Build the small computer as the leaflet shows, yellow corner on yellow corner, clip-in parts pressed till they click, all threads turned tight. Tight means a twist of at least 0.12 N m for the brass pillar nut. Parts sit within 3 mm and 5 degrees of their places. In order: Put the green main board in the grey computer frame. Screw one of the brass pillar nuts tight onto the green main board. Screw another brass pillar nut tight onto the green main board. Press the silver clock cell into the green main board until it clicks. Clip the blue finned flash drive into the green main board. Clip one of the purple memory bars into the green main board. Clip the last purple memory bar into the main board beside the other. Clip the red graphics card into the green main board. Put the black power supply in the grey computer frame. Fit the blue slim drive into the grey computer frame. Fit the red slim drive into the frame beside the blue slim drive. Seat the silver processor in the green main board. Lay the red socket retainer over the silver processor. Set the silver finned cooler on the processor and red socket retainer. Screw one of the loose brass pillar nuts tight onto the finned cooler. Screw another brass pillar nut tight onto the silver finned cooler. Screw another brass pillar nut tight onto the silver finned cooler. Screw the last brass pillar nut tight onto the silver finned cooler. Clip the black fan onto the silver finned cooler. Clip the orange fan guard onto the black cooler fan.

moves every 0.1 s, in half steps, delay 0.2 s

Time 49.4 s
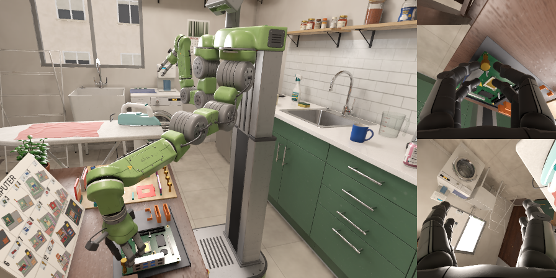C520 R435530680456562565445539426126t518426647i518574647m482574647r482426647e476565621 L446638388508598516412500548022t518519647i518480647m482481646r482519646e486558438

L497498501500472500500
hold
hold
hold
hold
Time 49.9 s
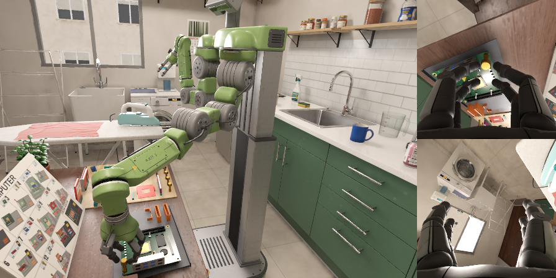C520 R435531680456562565445539426126t518426647i518574647m482574647r482426647e476565621 L444638388501598518400500508022t518519647i518480647m482481646r482519646e487555437

hold
L504496502
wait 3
L502500501t500494499i500505500m500505500r500495500e502508501
L502502501500502500500e501514503
L502502501500504500500t500494500i500505500
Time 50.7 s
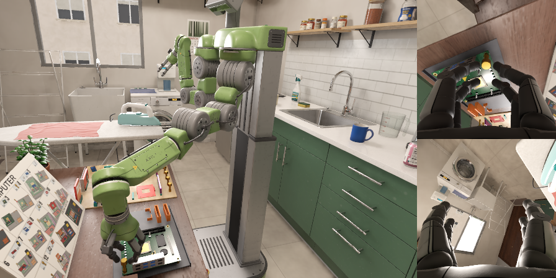C520 R435531680456562565445539426126t518426647i518574647m482574647r482426647e476565621 L444638388501598518400500508021t518518647i518481647m482481646r482518646e487556437

Lt501500500i500501500m500505500r500495500
L501498503500502500500t500499500i500502500m500501500r500499500
L504500502500510500500t500496498i500508497m500505498r500495498
L507500499500548500500t500492497i500513495m500509496r500491496
L512498497502590501500t500491496i500515494m500511495r500489495
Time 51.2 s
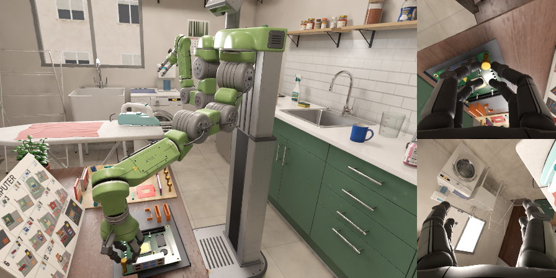C520 R435531680456562565445539426126t518426647i518574647m482574647r482426647e476565621 L445638388502598518401500512015t518514647i518484647m482487646r482512646e487557437

L513498495501612503500
L512498493499616502500t500491497m500506498
L510498489500618500500t500491497
L506498487500618500500
L502498486500618500500
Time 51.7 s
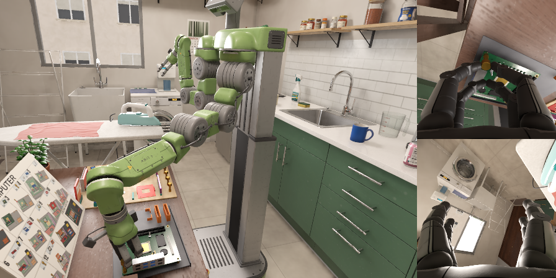C520 R435530680456562565445539426126t518426647i518574647m482574647r482426647e476565621 L448638386516598510450499587013t518513646i518484646m482494644r482506643e485561439

L500498487499616502500
L495498487499616502500
L493498488499616502500
L489498490500618500500
L486498491500618500500
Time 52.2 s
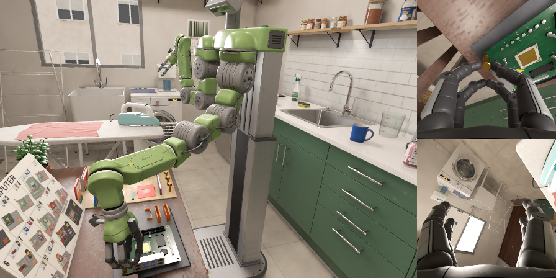C520 R435530680456562565445539426126t518426647i518574647m482574647r482426647e476565621 L448638382516598492550499587013t518513647i518485646m482494644r482506643e488570446

L485498495499616502500
L485498500501616503500
L484498501501618503500
L484498506500618500500
L485498508499616502500
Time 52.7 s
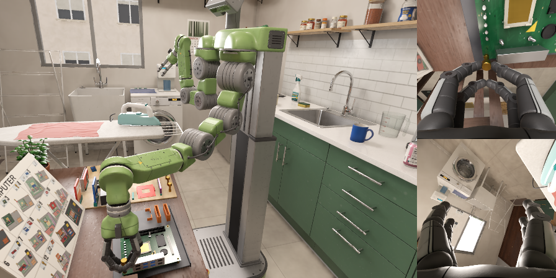C520 R435530680456562565445539426126t518426647i518574647m482574647r482426647e476565621 L444638380501598483600499500013t518514647i518485646m482494644r482506643e493577450

L486498511501616503500
L490498513502616501500
L491498515500618500500t500489495i500512496
L492498516502618501500
L496498518502616501500
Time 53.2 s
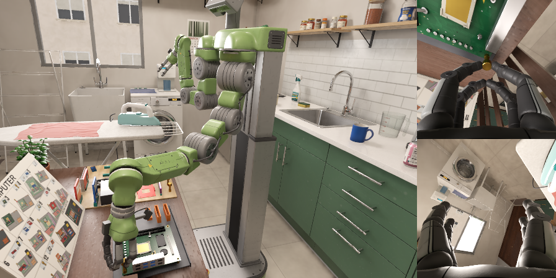C520 R435530680456562565445539426126t518426647i518574647m482574647r482426647e476565621 L441638382486598490550499414013t518515647i518486646m482494644r482506643e496580450

L500498518502616501500
L502498519502616501500
L506498516502616501500
L508498515502616501500
L511498514502616501500
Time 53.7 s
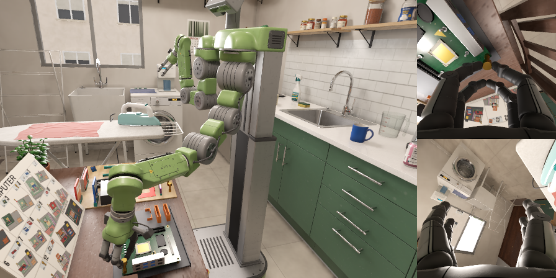C520 R435530680456562565445539426126t518426647i518574647m482574647r482426647e476565621 L441638386485598508451500413012t518515647i518486647m482494644r482506643e494578444

L513498510500610500500
L508498506499572502500
hold
L501498503500504500500
hold
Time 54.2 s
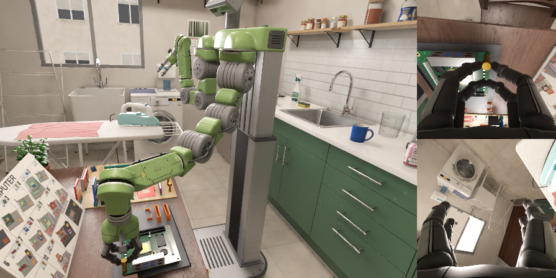C520 R435530680456562565445539426126t518426647i518574647m482574647r482426647e476565621 L443638388494598517405499468013t518514646i518485647m482494644r482506643e491575441

L501498503
Lt500492497i501510496m500504498r500496498
Lt500497499i500503499m500501499r500499499
L499498502500488500500t500501500i500499500m500499500r500501500
L496498500500450500500t500501500i500499500m500499500r500501500
L493498497500408500500t500502500i500499500m500498500r500502500
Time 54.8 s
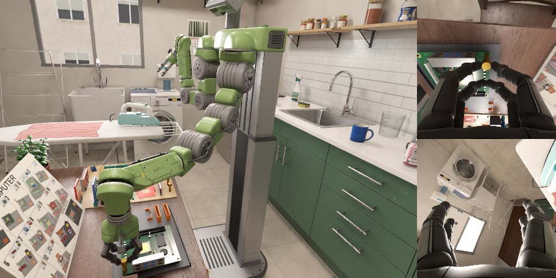C520 R435530680456562565445539426126t518426647i518574647m482574647r482426647e476565621 L443638388494598517406500467014t519514647i518484647m482493644r482507643e491575441

L491498491499386502500t500503500i500498500m500497500r500502500
L494498489499382502500t500504500i500497500m500496500r500504500
L496498489500384500500
L497498488500384500500t500501500m500494502r500506502
L500500487500382500500m500494502r500507502
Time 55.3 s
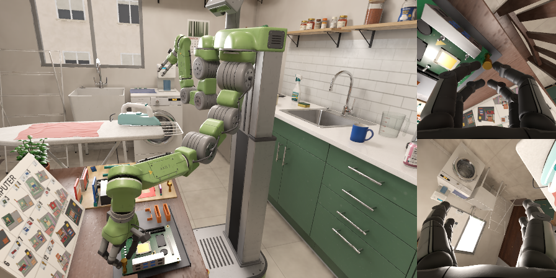C520 R435531680456562565445539426126t518426647i518574647m482574647r482426647e476565621 L440638386483598507461500408021t519519647i518481647m482490644r482510644e494577445

L504500486500382500500m500494502r500506502
L506500487500382500500m500496501r500505501
L510498489500384500500m500497501r500503501
L511498490500384500500
L514498493500382500500
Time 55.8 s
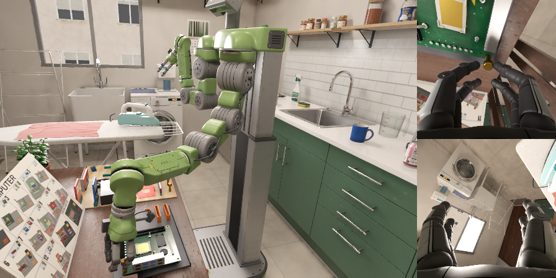C520 R435531680456562565445539426126t518426647i518574647m482574647r482426647e476565621 L441638382486598489561500421023t519519647i518480647m482483646r482518646e496579450

L515500496498382499500
L516498499498384499500
L515498500500384500500
L515498505500382500500
L514498507500382500500
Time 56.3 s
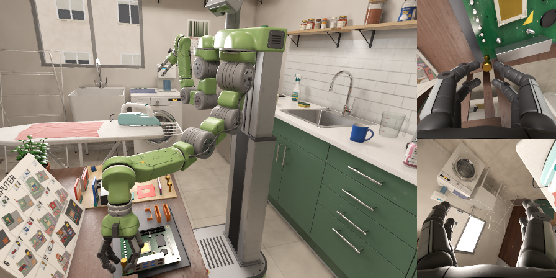C520 R435531680456562565445539426126t518426647i518574647m482574647r482426647e476565621 L445638380505598483597499523023t519519647i518480647m482481647r482519646e492574450

L513498510500382500500
L510498511500382500500
L509498513500384500500
L507498514500384500500
L501498516500382500500
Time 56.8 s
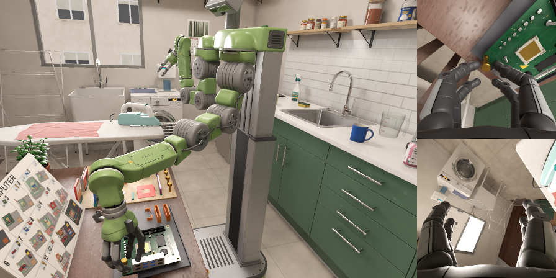C520 R435531680456562565445539426126t518426647i518574647m482574647r482426647e476565621 L448638383517598496529499596023t519519647i518480647m482481647r482519646e487564444

L500498515500382500500
L496498514500382500500
L494498513500384500500
L490498511500384500500
L489498508500382500500
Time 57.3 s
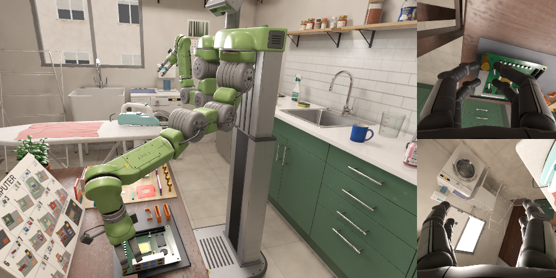C520 R435531680456562565445539426126t518426647i518574647m482574647r482426647e476565621 L447638387513598513431499573023t519519647i518480647m482481647r482519646e485555437

L489498506500390500500
L494498504500430500500
L499498502500472500500
hold
Le508548511
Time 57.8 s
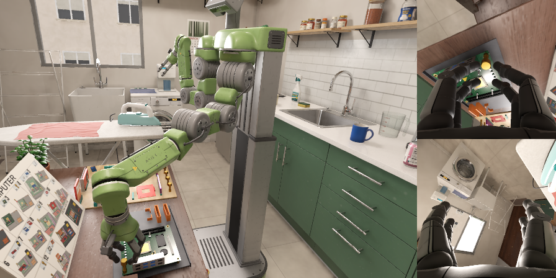C520 R436530680456562565445539426126t518426647i518574647m482574647r482426647e476565621 L444638388501598518400500508023t519519647i518480647m482481647r482519646e487556437

hold
hold
Lt500497500i500504499m500503500r500498500e502510505
L502498501500502500500t500494500i500506499m500505500r500496500
L501500503500504500500r500496500
Lt500494500i500505500m500505500r500496500e505518504
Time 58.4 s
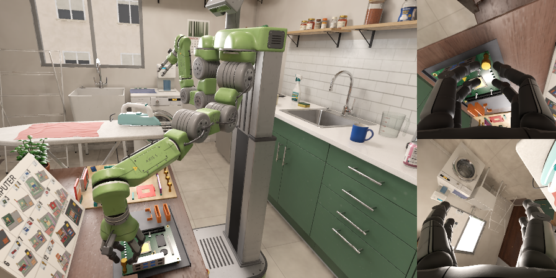C520 R435531680456562565445539426126t518426647i518574647m482574647r482426647e476565621 L444638388501598518400500508018t519516647i518483647m482483647r482517646e487556437

L502498501499504502500t500499500i500500499m500504500r500496500
L504498502500510500500i500500499r500496500
L509500500500548500500t500496498i500506498m500503499r500497499
L512500497500590500500t500491497i500511497m500507497r500493497
L513498495500612500500t500488496i500516495m500512495r500490495
